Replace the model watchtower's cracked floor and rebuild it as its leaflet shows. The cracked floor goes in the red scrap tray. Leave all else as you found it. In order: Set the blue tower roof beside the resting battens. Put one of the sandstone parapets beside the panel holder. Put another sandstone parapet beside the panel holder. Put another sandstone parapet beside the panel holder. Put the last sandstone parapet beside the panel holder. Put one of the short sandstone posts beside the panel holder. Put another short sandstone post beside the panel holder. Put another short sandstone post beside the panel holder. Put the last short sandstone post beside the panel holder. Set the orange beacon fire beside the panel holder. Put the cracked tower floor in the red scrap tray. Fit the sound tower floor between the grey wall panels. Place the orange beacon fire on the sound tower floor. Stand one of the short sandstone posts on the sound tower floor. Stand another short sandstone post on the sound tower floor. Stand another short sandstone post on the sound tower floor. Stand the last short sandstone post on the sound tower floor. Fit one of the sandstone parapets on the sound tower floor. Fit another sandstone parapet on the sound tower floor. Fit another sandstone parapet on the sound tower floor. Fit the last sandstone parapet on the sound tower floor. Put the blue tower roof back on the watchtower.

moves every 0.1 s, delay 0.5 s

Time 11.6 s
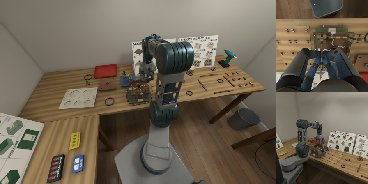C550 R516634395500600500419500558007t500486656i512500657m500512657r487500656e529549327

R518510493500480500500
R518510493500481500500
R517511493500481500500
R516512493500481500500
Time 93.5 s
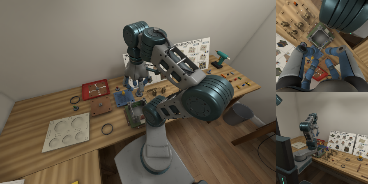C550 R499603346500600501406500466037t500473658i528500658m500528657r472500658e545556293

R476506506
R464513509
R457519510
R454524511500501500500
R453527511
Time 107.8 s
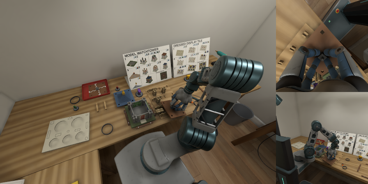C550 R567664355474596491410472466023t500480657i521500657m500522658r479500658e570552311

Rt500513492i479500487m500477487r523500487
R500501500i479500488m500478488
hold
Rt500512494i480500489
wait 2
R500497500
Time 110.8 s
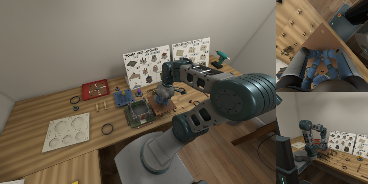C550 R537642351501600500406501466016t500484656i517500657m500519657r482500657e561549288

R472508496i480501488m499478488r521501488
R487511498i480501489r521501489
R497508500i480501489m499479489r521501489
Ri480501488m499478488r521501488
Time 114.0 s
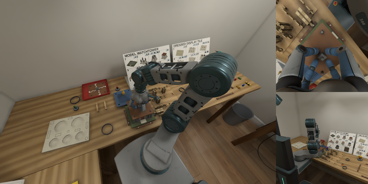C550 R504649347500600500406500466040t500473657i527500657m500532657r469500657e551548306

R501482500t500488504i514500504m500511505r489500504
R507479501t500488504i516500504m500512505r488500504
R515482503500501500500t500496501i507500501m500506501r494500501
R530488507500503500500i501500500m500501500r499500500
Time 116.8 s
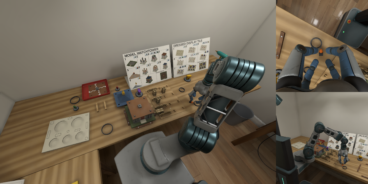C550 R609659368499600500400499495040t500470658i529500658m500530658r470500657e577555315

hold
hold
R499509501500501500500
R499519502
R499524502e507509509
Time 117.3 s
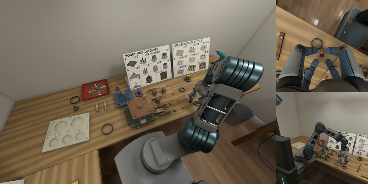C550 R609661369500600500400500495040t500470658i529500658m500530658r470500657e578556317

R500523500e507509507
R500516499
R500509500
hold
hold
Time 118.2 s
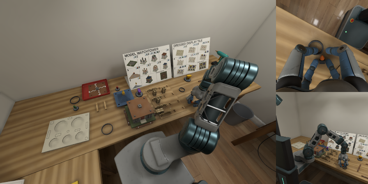C550 R609671369500600500400500496040t500470657i529500658m500530658r470500657e581560321

Rt500505500i494500500m500494500r505500500
Rt500505500i494500500m500494500r505500500
Rt500501499i499500499m500498499r501500499
Rt500502498i495500497m500494497r505500497
Rt500504498i493500496m500491495r509500496
Ri493500497m500491496
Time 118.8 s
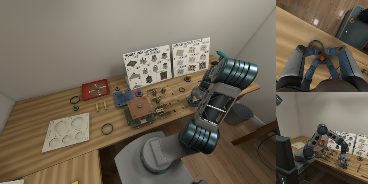C550 R609672369500600500400500496033t500474658i526500658m500526658r473500657e581560321

hold
hold
hold
hold
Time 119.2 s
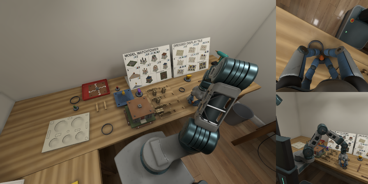C550 R609672369500600500400500496027t500478656i521500657m500523658r475500657e581560321

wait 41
R500495500
R500489500
R500482500
R500479500
R500480500
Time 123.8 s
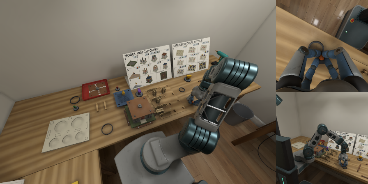C550 R609672369500600500400500496021t500482655i514500654m500522657r476500657e581560321

R500483500
R500490500
hold
hold
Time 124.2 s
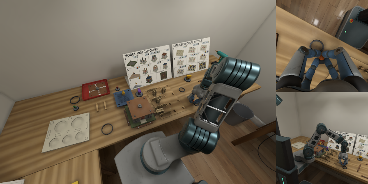C550 R609666369500600500400500496021t500482655i514500654m500522657r476500657e580559319

hold
hold
hold
hold
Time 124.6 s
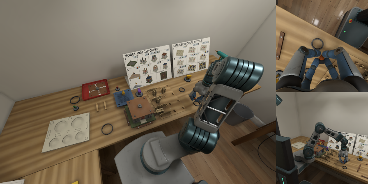C550 R609660369500600500400500496021t500482655i514500654m500522657r476500657e578556316

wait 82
R503496504500498500500
R507493510500495500500
R513489516500491500500
R516487520500489500500
R518484522500488500500
R518485522500488499500
R515488519499489497500
R510492515497492494500
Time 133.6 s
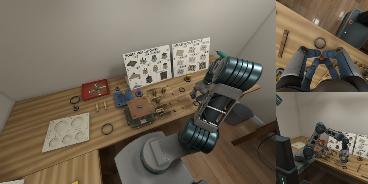C550 R611658372500600500400500491021t500482655i514500654m500522657r476500657e579557318

R505498509495496489500
R500503504493498485500
R498504501492500483500
R498504500492500482500
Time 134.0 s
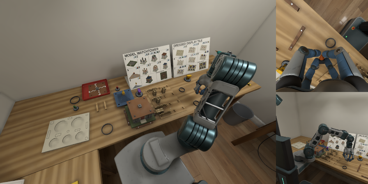C550 R618652381500600500404500474021t500482655i514500654m500522657r476500657e582560323

R498505501492500482500
R497506500492500482500
R497506500491500482500
R498505500491500482500
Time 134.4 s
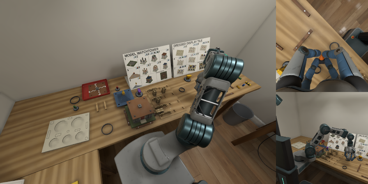C550 R621652384516598492406513467021t500482655i514500654m500522657r476500657e578562330

R498505501492500482500
R498506500492500482500
R499506500492500482500
R499506500492500482500
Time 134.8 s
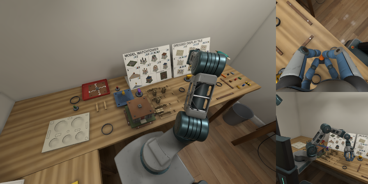C550 R621654384539590482412531465021t500482655i514500654m500522657r476500657e569564339

R499506500492500483500
R499506500492500483500
R499510500494500486500
R499515501496500490500
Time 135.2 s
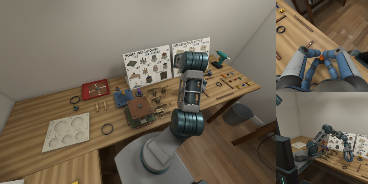C550 R621655384559575472421547461021t500482655i514500654m500522657r476500657e561570351

R500520500498500495500e493517517
R499523500
R499519500
R500513499
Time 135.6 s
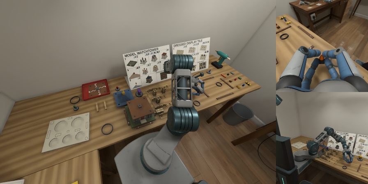C550 R621658384575556465434560455021t500482655i514500654m500522657r476500657e553580363

R500507500500500500500
R500504500
hold
hold
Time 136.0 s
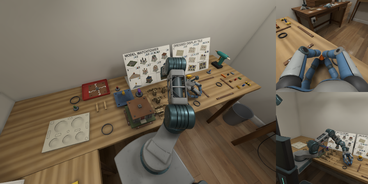C550 R621666384578550463438563453021t500482655i514500654m500522657r476500657e550588370

hold
hold
hold
Rt500496500i505500501m500497498r504500498
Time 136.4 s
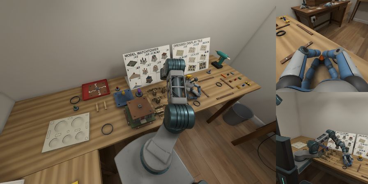C550 R621669384578550463438563453021t500482655i514500654m500522657r476500657e550591371

R500499500t500491502i512500503m500504500r497500500
Rt500489502i515500503m500508500r493500500
Rm500508501r493500501
hold
Ri503500501m500506501
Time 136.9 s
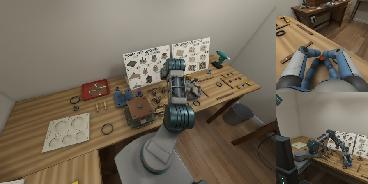C550 R621669384578550463438563453021t500482655i514500654m500522657r476500657e550590371

Rm500506501r496500501
hold
Rm500506502
Rm500507502r496500501
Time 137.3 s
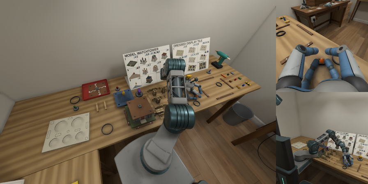C550 R621669384578550463438563453037t500471657i528500657m500527656r472500657e550590371

hold
Rr496500501
Rm500508503
Rr496500501
hold
Rm500508503r496500501
Rm500509503
hold
R499501500
R496498502
R492494503m500509502r497500501
R488490506r500500501
R486486507m500501500r502500500
R485483507m500495499r503500499
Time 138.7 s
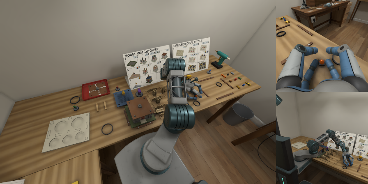C550 R621668384578550463438563453040t500470657i531500658m500529657r469500657e550590371

R486481506m500493498e487488502
R490478504e488485501
R494475503501501501500e493483497
R500478500503503503500e501484493
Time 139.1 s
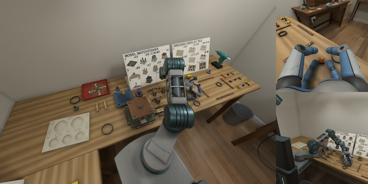C550 R618666385578550463438563453048t500470657i531500658m500537659r466500658e548589371

R503485499506506505500
R504494499509508508500
R505499499511510510500t500505500i495500500m500495500r505500500
R506501498512511511500
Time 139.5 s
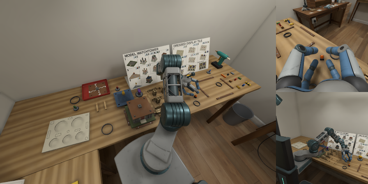C550 R612658388578550463438563453043t500470657i531500658m500532658r469500657e543583371

R505502498512511511500t500501500i498500500m500498500r502500500
R505501498512510511500t500503499i494500498m500495498r505500498
R505501498512510511500t500501500i499500500m500499500r501500500
R506501497512511512500
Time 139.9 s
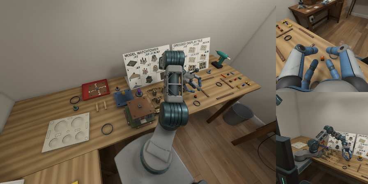C550 R613651388572559462430561463042t500470657i531500658m500531657r469500657e545577367

R505502498512511512500
R505502497512510511500
R506501497512510511500
R506501497512511512500
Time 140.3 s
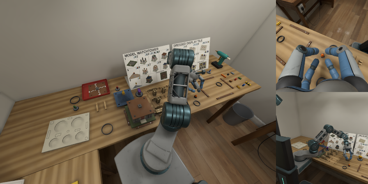C550 R614652387555575464417554485034t500474657i526500657m500526657r474500657e553572361

R506502497513511512500
R505502497513510512500
R505502497513510511500
R505503497512511511500
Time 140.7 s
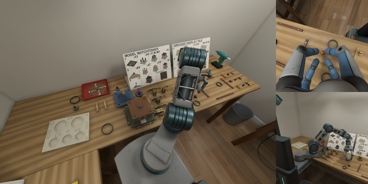C550 R616654386537588471409541507032t500475657i525500658m500526657r474500657e561567353

R505504497512510511500
R504508498510507509500
R503512499507505506500
R500514500503503504500
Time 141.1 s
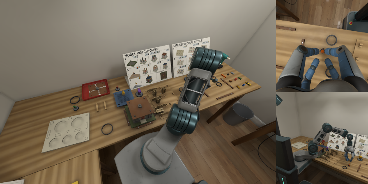C550 R618655385518597483406522527032t500475657i525500658m500526657r474500657e569562343

R500512499
hold
R500502500
hold
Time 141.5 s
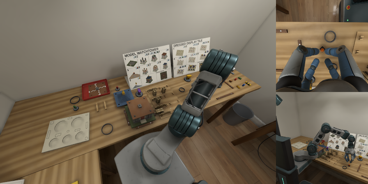C550 R619657385503600497409504542032t500475657i525500658m500526657r474500657e576561336

hold
hold
R500511500t500505500i495500500m500495500r505500500
R500522500
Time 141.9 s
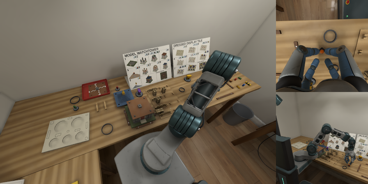C550 R619661384500600499410500544032t500475657i525500658m500526657r474500657e579562335

R500525500t500505500i495500500m500495500r505500500
R500520500t500505500i495500500m500495500r505500500
R500511500501500499500t500505500i495500500m500495500r505500500
Rt500505500i495500500m500495500r505500500
Rt500505500i494500500m500495500r505500500
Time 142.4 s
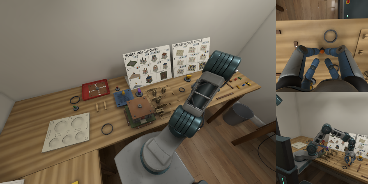C550 R619663385500600500410500544030t500476657i525500658m500525657r475500657e580563336

Rt500501499i498500499m500498499r502500499
Rt500504497i493500496m500492496r507500496
Rt500508496i488500493m500487493r512500494
R500499499t500509495i485500492m500485492r513500493
